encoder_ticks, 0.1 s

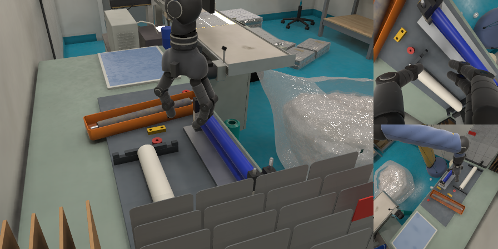R joints 101 66 -121 99 -68 -1 -1, 685 -573 1015, 0 -2 -100, -54 84 -1, 57, tips 0 -41 177, 15 39 178, -15 39 178. Torso joints 905. Base. Camera 1008 56 1442, -39 -74 -54, -88 47 -2
3192,2802,668,3179,1270,2042,2039,57,0,-41,177,15,39,178,-15,39,178,905,0,0,2048

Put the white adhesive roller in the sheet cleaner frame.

3186,2742,655,3142,1299,2064,1889,57,0,-41,177,15,38,178,-15,39,178,903,0,0,2048
